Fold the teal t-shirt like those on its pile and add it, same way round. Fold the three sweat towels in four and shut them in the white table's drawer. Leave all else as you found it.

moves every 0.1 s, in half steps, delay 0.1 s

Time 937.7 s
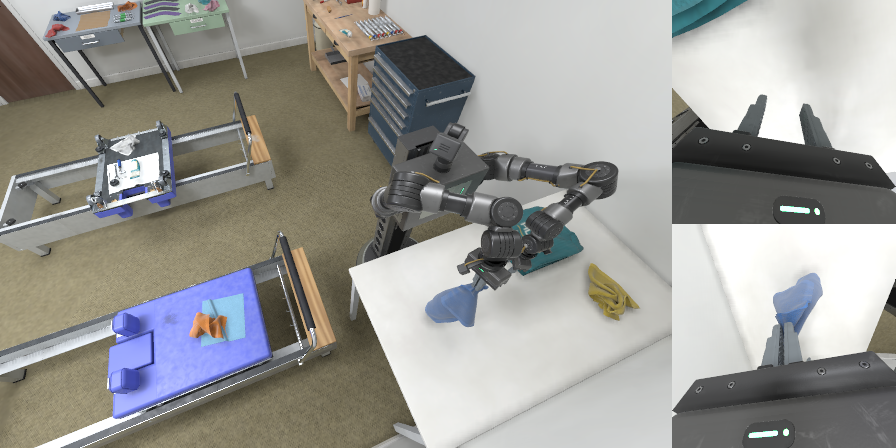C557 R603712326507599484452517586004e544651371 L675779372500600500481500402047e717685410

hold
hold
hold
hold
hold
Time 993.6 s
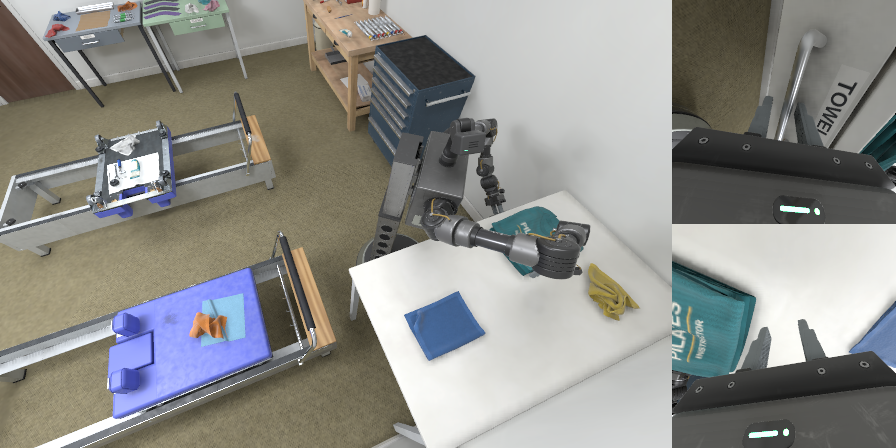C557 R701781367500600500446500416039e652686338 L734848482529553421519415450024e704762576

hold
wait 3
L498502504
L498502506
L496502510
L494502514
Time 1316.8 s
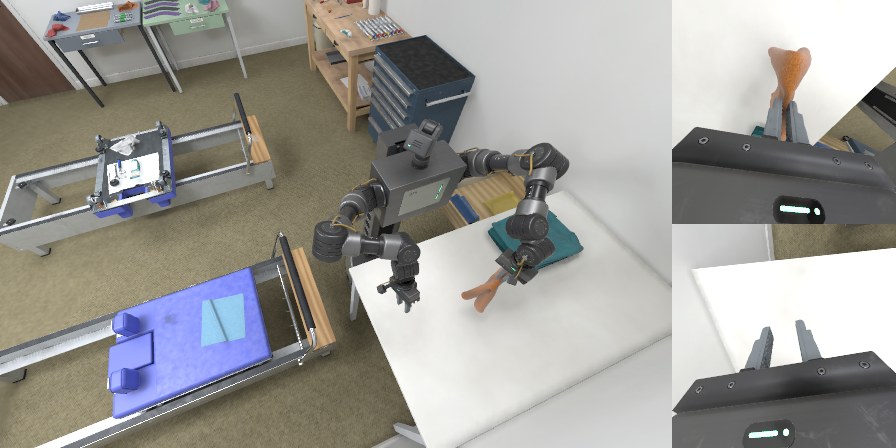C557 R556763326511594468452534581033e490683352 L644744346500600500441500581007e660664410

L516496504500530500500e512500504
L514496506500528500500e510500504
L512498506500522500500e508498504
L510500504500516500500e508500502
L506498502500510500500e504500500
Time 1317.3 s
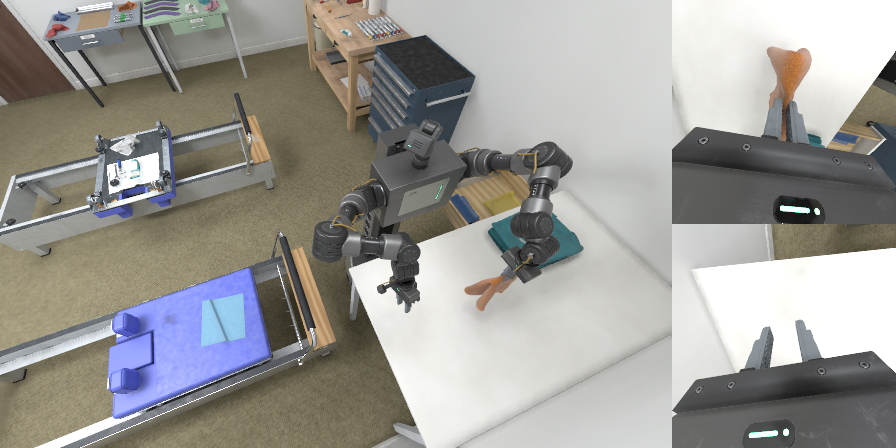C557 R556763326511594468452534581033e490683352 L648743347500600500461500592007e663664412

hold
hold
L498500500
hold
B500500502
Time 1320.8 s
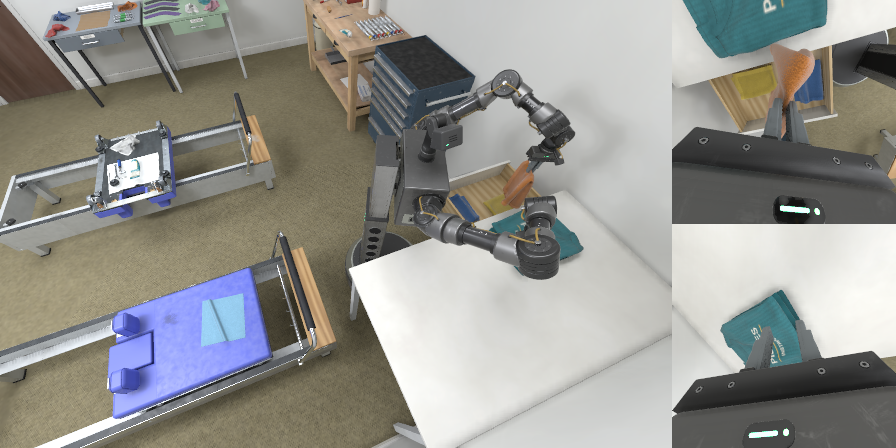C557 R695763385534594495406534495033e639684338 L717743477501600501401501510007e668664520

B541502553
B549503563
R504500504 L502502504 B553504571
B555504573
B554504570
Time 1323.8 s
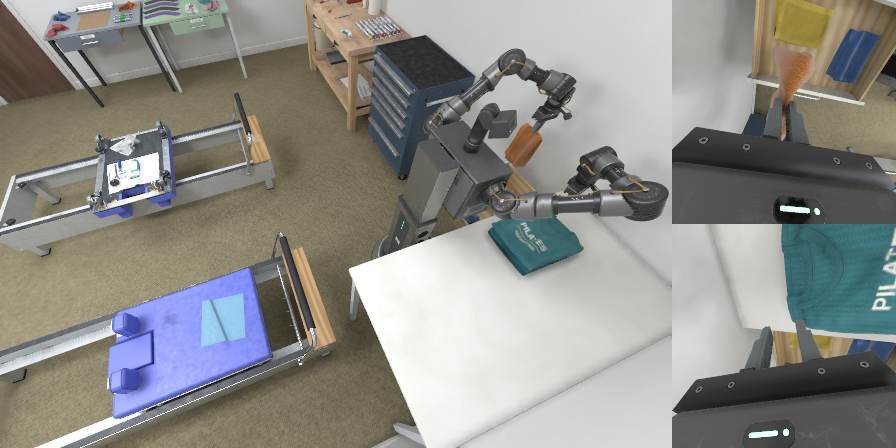C557 R768763452533594511418534454033e740683386 L748743544500600501406500465007e684664561

hold
hold
hold
hold
hold
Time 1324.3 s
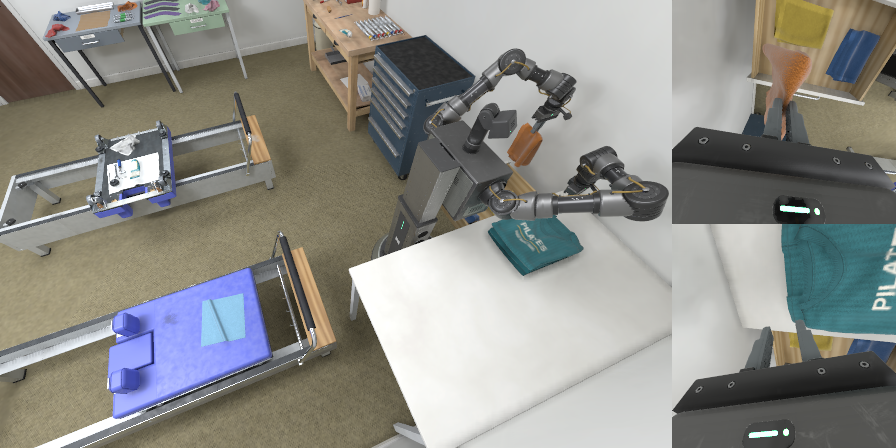C557 R768763452533594511418534454033e740683386 L748743544500600501406500465007e684664561

hold
hold
hold
hold
hold
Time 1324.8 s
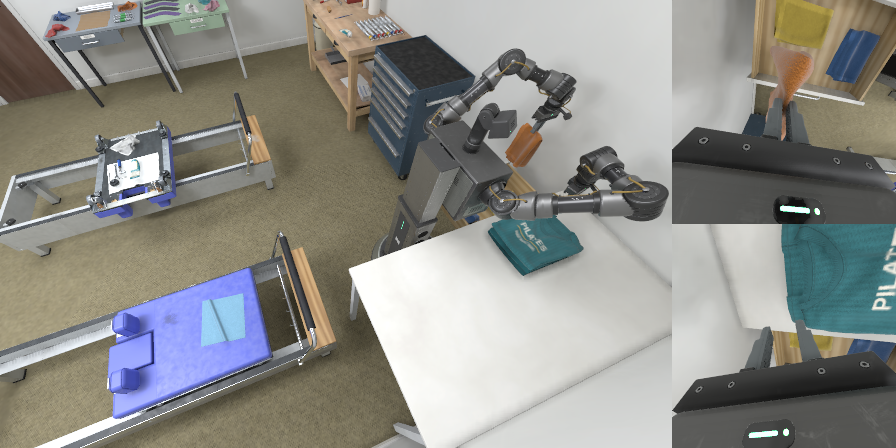C557 R768763452533594511418534454033e740683386 L748743544500600501406500465007e684664561

hold
hold
hold
hold
hold
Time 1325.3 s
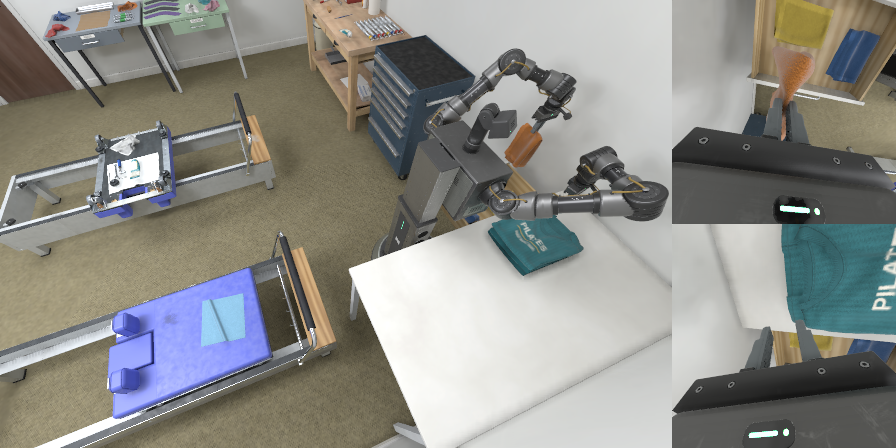C557 R768763452533594511418534454033e740683386 L748743544500600501406500466007e684664561

hold
hold
hold
L504508500
L508518502
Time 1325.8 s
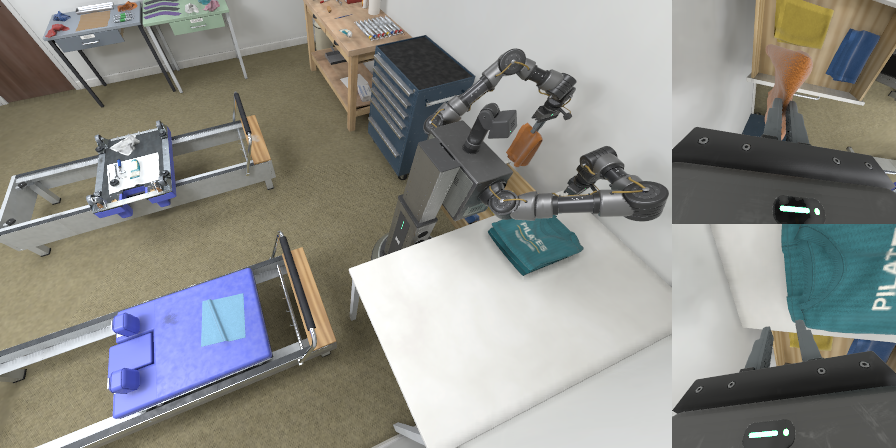C557 R768763452533594511418534454033e740683386 L748743544500600501406500465007e684664561

L514530502
L518536504
L518540504
L518542504e528536514
L516542502
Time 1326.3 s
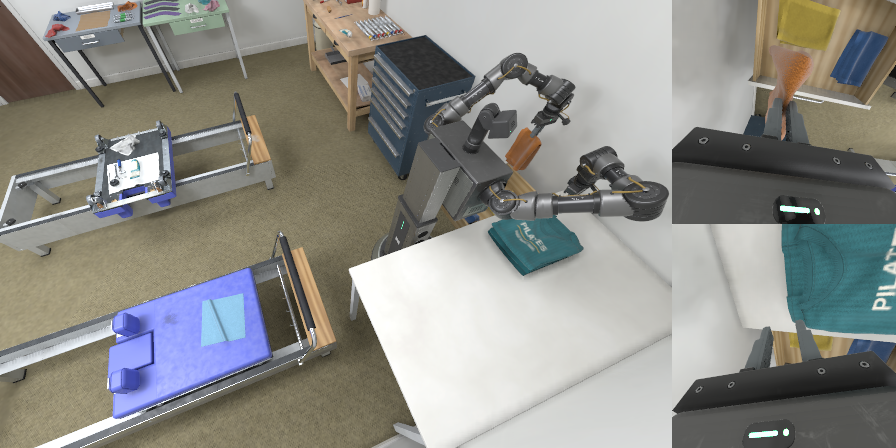C557 R768763452533594511418534454033e740683386 L752752545500600501406500465007e688669561

L516542504500498500500
L516542504
L514542504
L514542504500498498500
L514542504
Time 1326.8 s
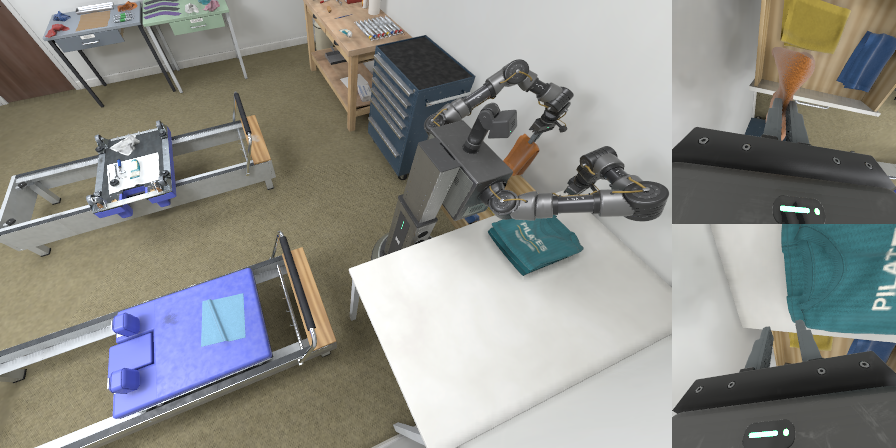C557 R768763452533594511418534454033e740683386 L756763546500600501406500465007e695677563

L514542506e520536510
L512542506e522542512
L512544506
L512544506
L512542504
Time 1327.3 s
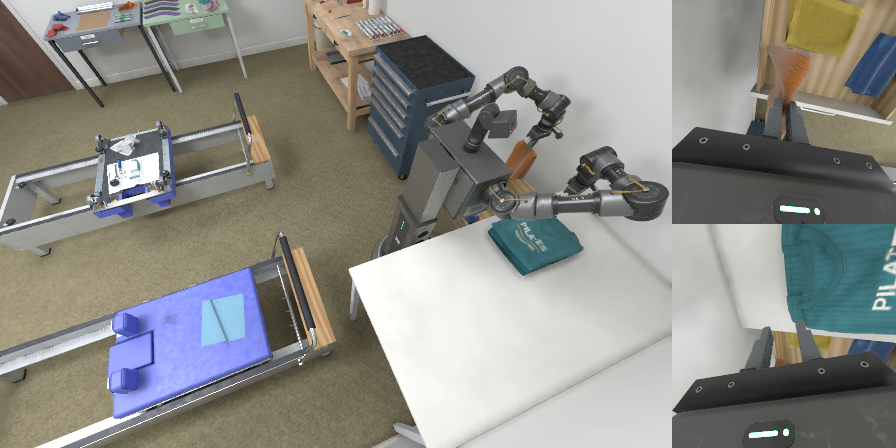C557 R768763452533594511418534454033e740683386 L759775547500600500407500464007e700687566

L512542504
L510544506
L506544506e516542510
L502546504
L500546504
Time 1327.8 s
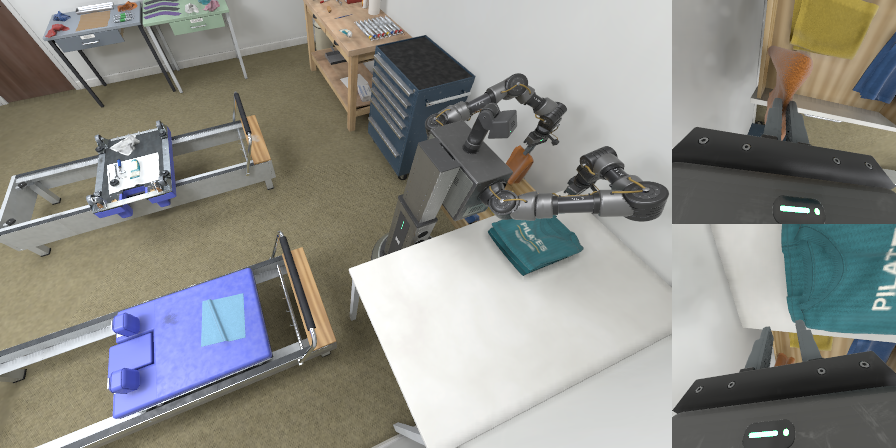C557 R768763452533594511418534454033e740683386 L762786548500600501407500464007e704695566

L496544506
L494542506
L494544506
L492544506
L484540502500500498500
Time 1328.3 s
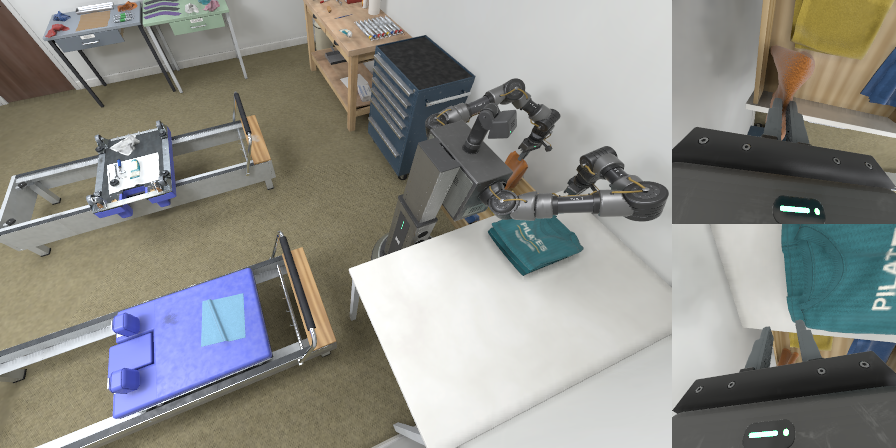C557 R768763452533594511418534454033e740683386 L761798550500600501407500464007e706703569

L476532496500500494500
L468526490502498492500
L464524488502498494500
L464524488502500494500
L466526488502500492500
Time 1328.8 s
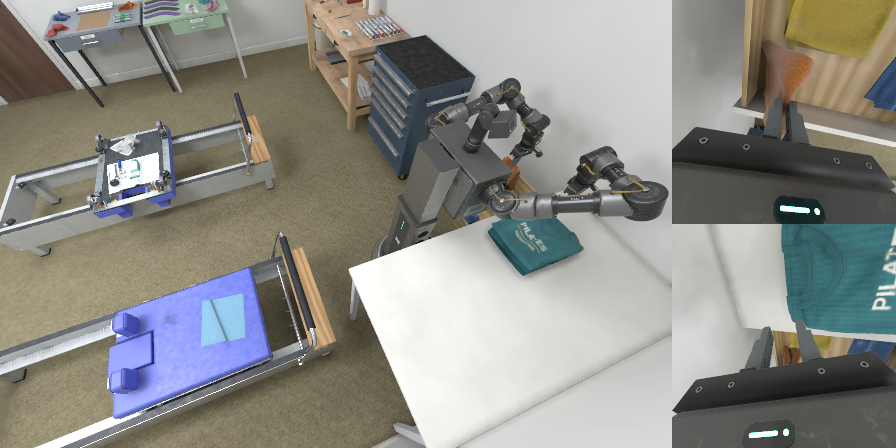C557 R768763452533594511418534454033e740684386 L754806548505600502407505464007e704707575

L468526488504500492500
L466526488504500492500
L466526486504500490500
L468526488502500490500
L470526488502500490500
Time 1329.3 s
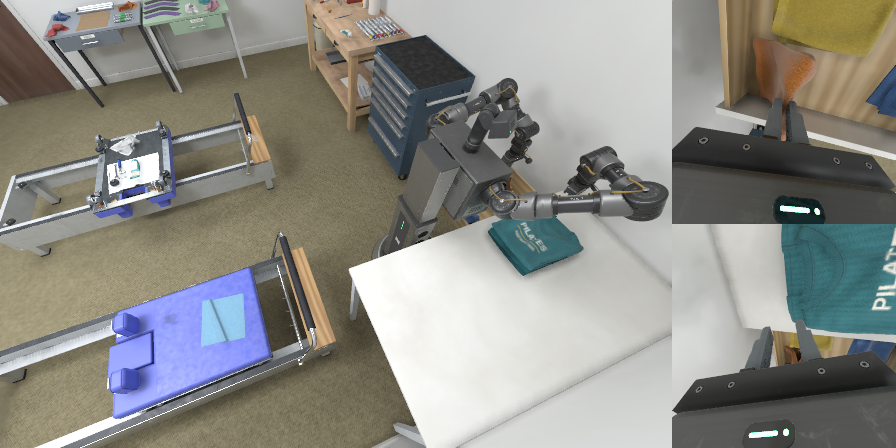C557 R768763452532594511418534454033e740684386 L745813545513599505407514465007e703709579

L470528490504500490500
L470530490504500490500
L470530490504500492500
L476524492502500492500
L484518494502500494500
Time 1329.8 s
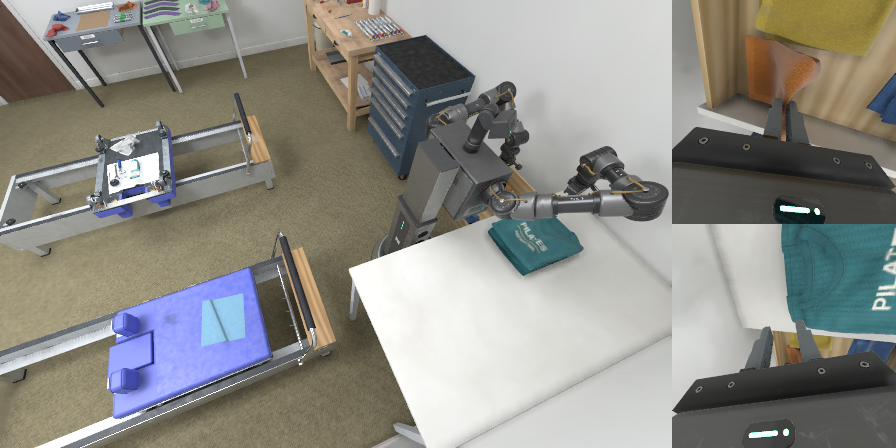C557 R768763452533594511418534454033e740684386 L738821542521598508409522465007e704714580

L492510498
hold
hold
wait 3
L494498496500500498500
L486496494502500496500
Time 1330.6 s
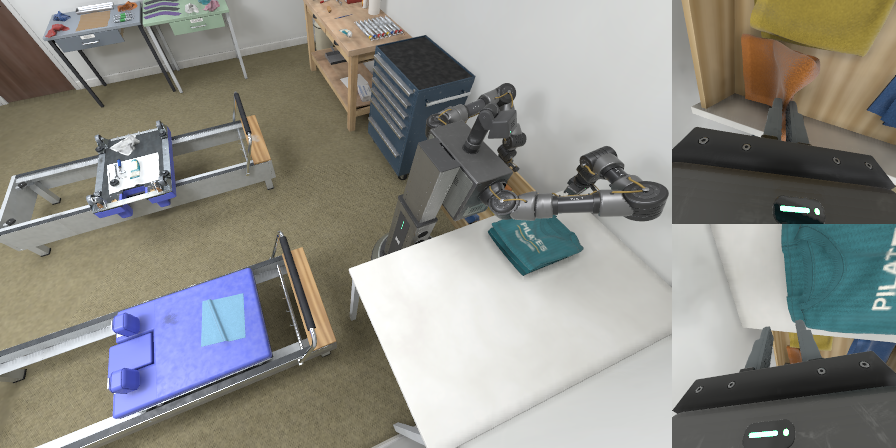C557 R768763452533594511418534454033e740683386 L736823541522597508409524466007e705716580

L476494490502498494500
L470494488502498494500e504488486
L468494488502500494500
L468496488504500494500
L466498488504500492500
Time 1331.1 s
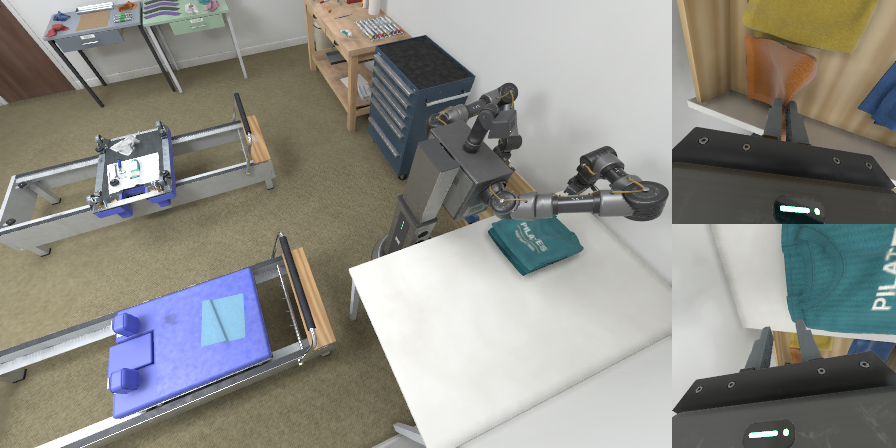C557 R768763452533594511418534454033e740683386 L729821539527596510411529466007e705714577

L468500486502500492500
L466502486502500494500
L466504488502500494500
L468504488504500494500
L470506490504500494500
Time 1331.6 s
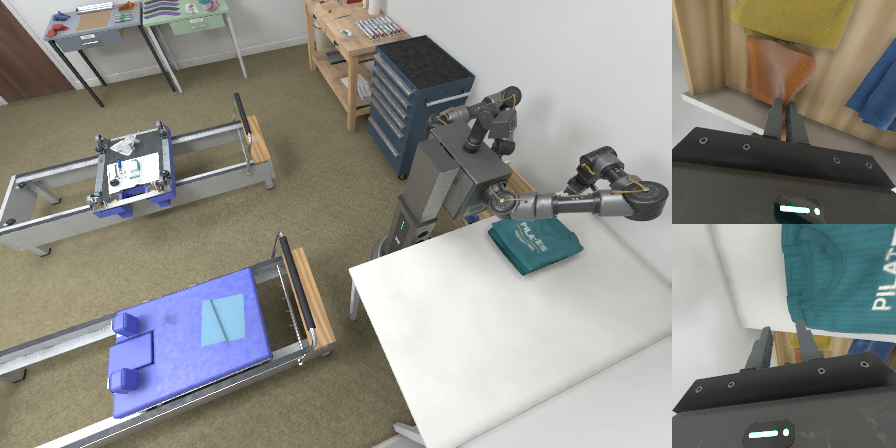C557 R768763452533594511418534454033e740683386 L721822535532594512412535466007e708714571

L474506490502500494500
L480506492
hold
hold
hold
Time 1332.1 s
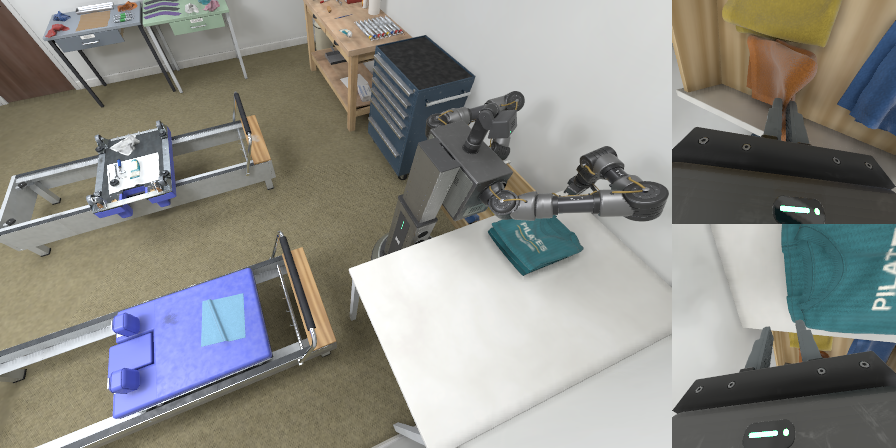C557 R768763452533594511418534454033e740683386 L716823533535593513413537467007e710716565

hold
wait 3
L504490502
L508480502500500502500
L514470504498500506500
L520464506496500508500
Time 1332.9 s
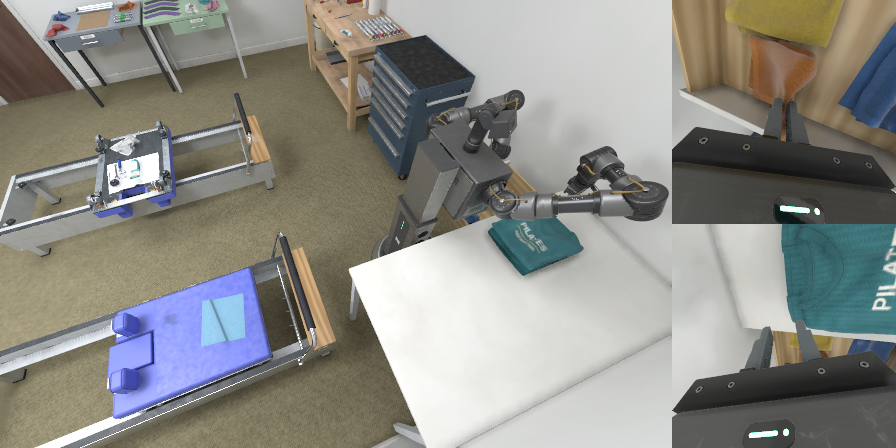C557 R768763452533594511418534454033e740683386 L717821534534593513413537467007e710714566

L524460510496500508500
L526462510496500508500e478460532
L530464510498500508500
L532466510498500508500
L534468510498500508500
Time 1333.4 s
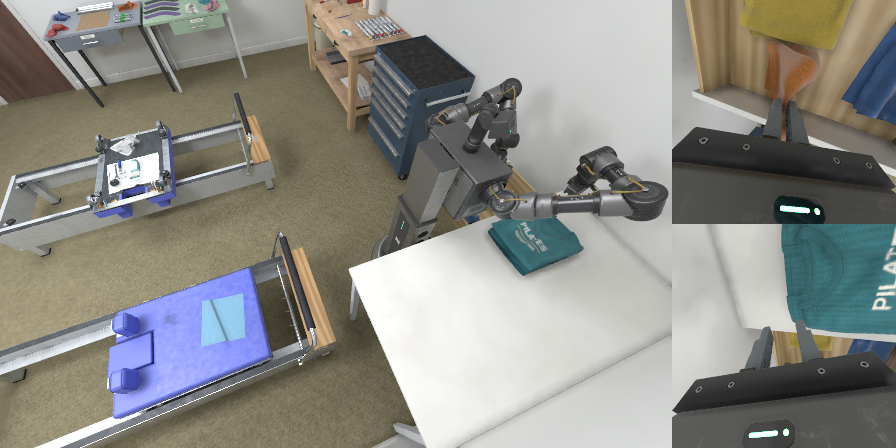C557 R768763452533594511418534454033e740684386 L723812536527596510411529466007e704705574

L536470512496500508500
L538472512496500508500
L538476512498500508500
L538478512498500506500
L542480514498500506500
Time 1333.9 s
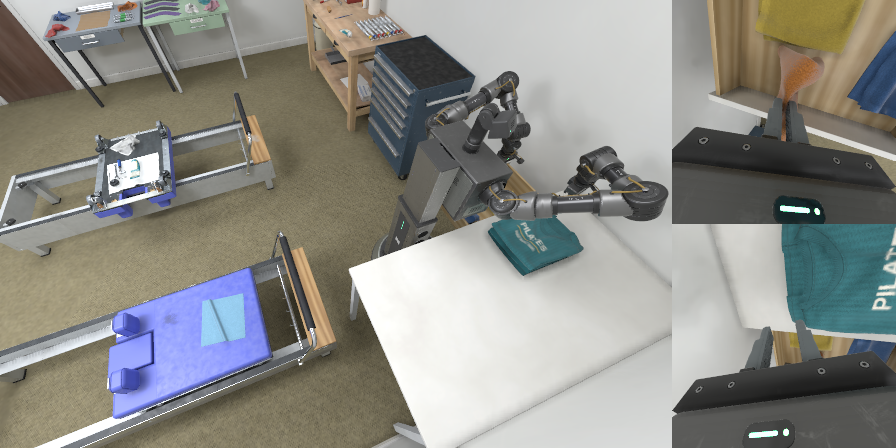C557 R768763452533594511418534454033e740684386 L732804539520598508409522465007e701700579

L542484514498500506500
L544488516
L544490516
L544490516
L546492516
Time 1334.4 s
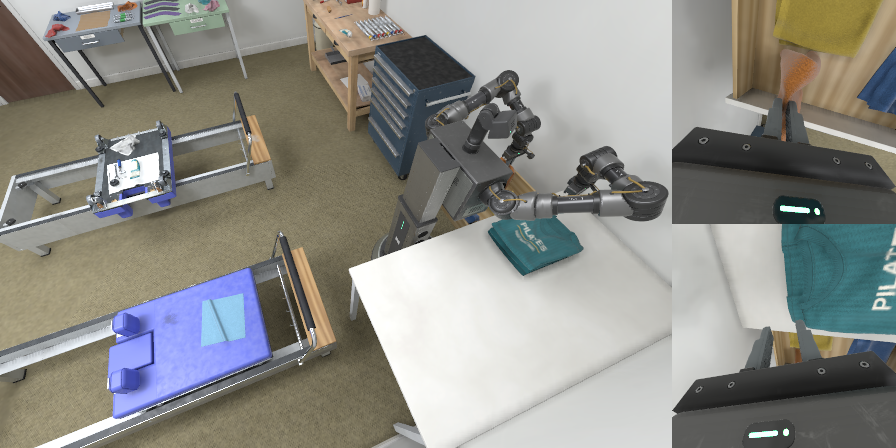C557 R768763452533594511418534454033e740684386 L744800543516598507408518465007e700700579

L546494516
L544496516e508502486
L544496518e508502486
L546498518500500496500e508506486
L548500518502498494500
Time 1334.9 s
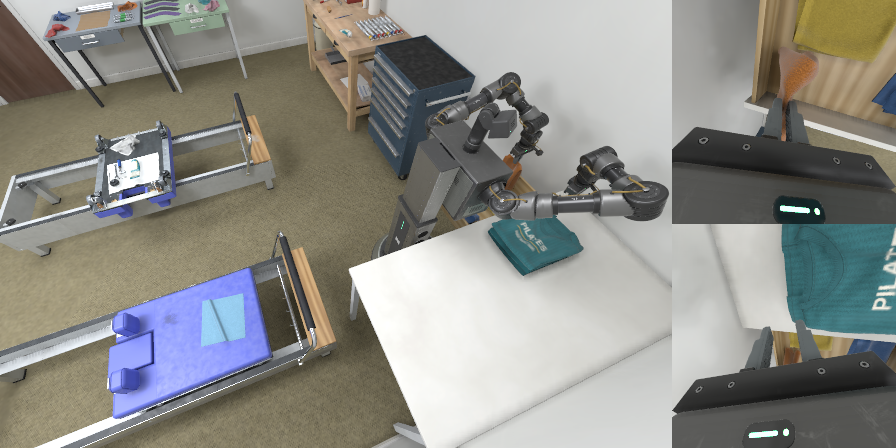C557 R768763452533594511418534454033e740683386 L756799547516598507408518465007e702701576

L548502518502500492500
L546504518502500492500
L536506516502500494500
L526506512502500496500
L514502506
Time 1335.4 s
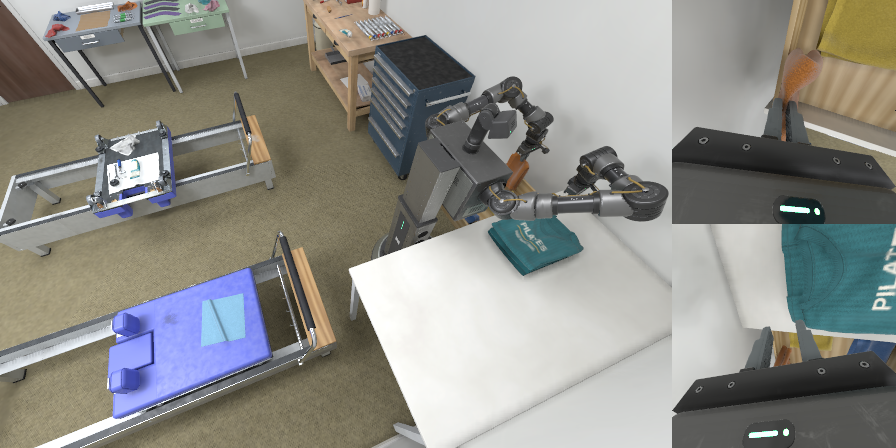C557 R768763452533594511418534454033e740684386 L767800552522597508409523465007e704704573

hold
hold
hold
hold
hold
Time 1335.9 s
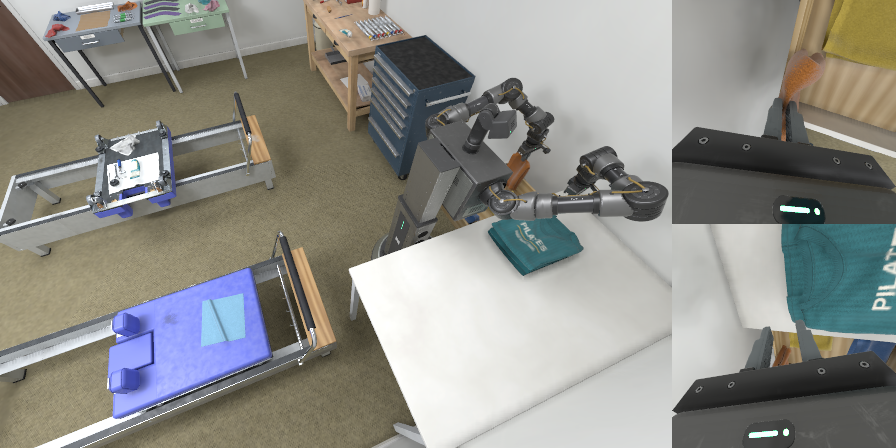C557 R768763452533594511418534454033e740684386 L769800553522597509409524465007e705705573

hold
hold
hold
hold
hold
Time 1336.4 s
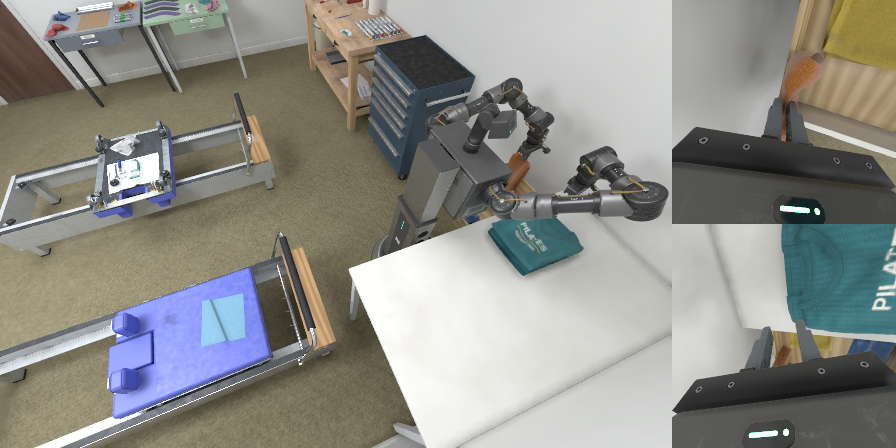C557 R768763452533594511418534454033e740684386 L769800553522597509409524465007e705705573

hold
hold
hold
hold
hold
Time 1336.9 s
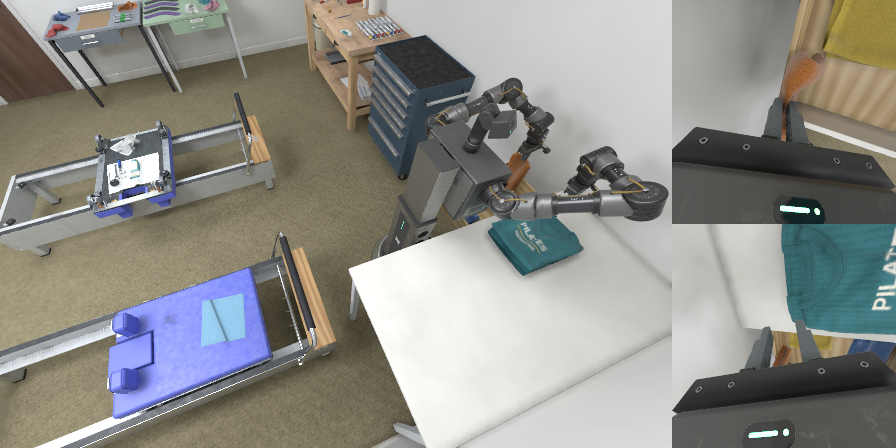C557 R768763452533594511418534454033e740684386 L769800553522597509409524465007e705705573

hold
hold
hold
hold
L498506500502500498500
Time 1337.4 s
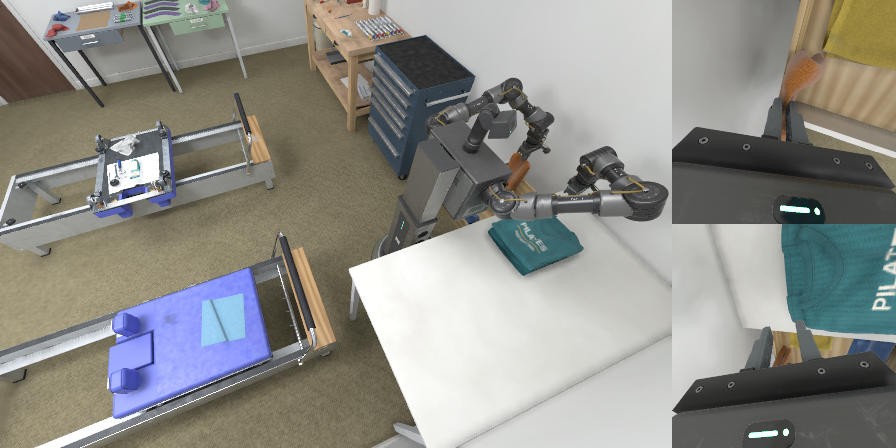C557 R768763452533594511418534454033e740684386 L769800553522597509409524465007e705705573

L496516500502500496500
L492526498502500492500
L488530498502500490500
L482532496502500490500
L478528494504500490500e498522520
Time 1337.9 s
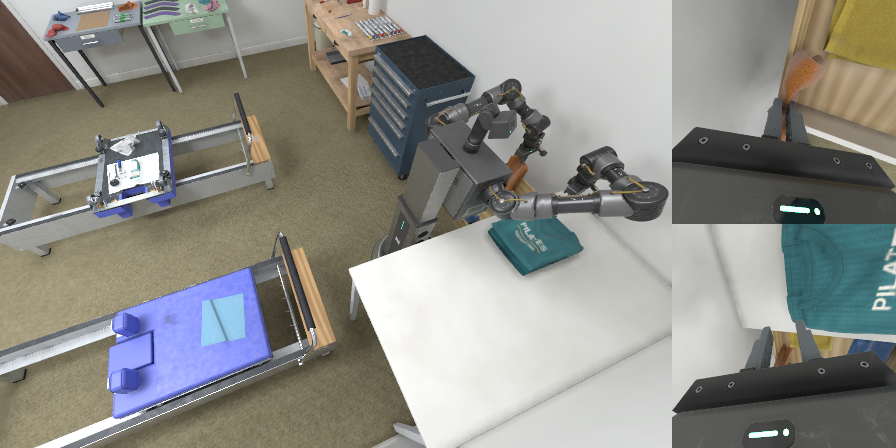C557 R768763452533594511418534454033e740684386 L768805552527596510411529466007e705707575

L474528492504500490500e498530524
L474526492504500490500
L474526492504500490500
L474524492504500492500
L474524490502500492500
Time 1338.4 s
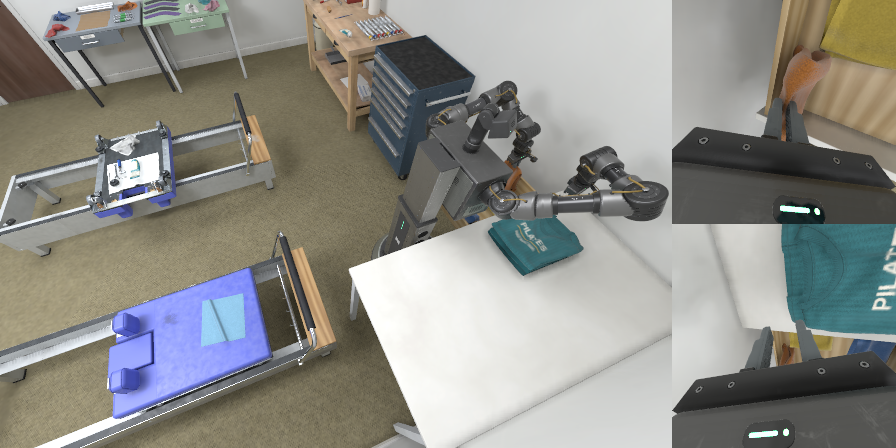C557 R768763452532594511418534454033e740683386 L761812550535593514413538467007e704713579

L472524490502500492500
L470526490502500494500
L472524492502500494500
L472522492502500494500
L472522490502500494500
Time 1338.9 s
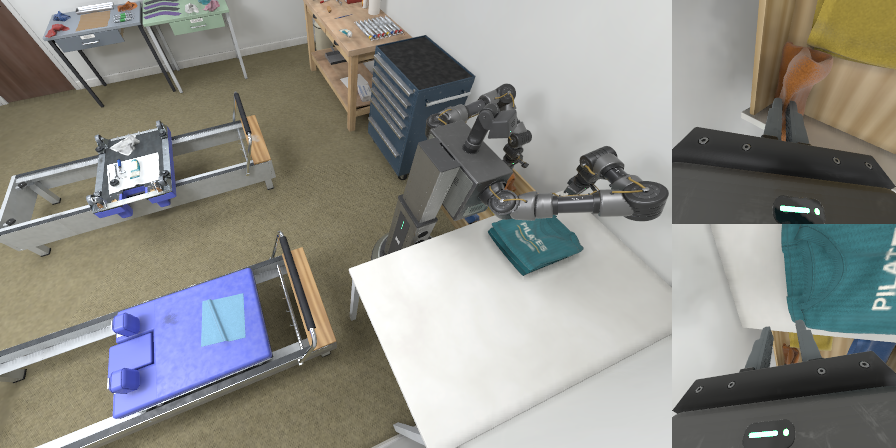C557 R768763452532594511418534454033e740683386 L754819548541590515416543468007e705717580

L472524490504500494500e504528498
L472524490504500494500e504536500
L472524490502500494500e504536500
L472522490502500494500e504530496
L470522488502500494500e506524488
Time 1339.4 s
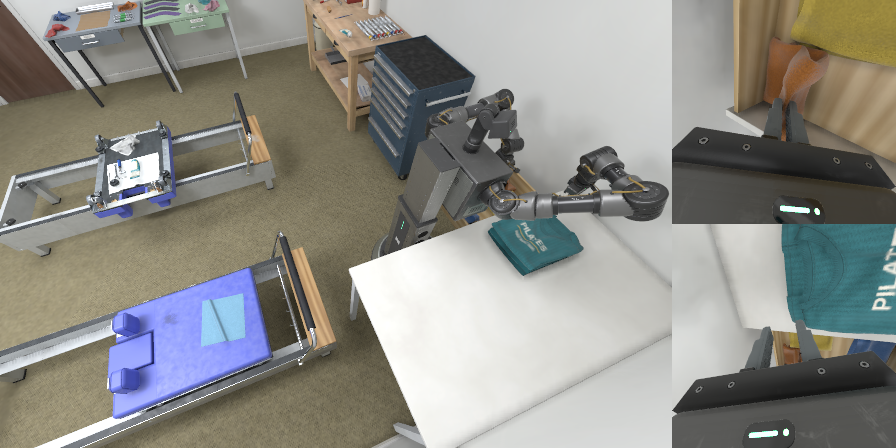C557 R768763452533594511418534454033e740683386 L747825545545588517418548469007e706724579

L470520488502500494500
L470522488502500494500
L472522490502498494500
L470522490502500494500
L470520490504500494500
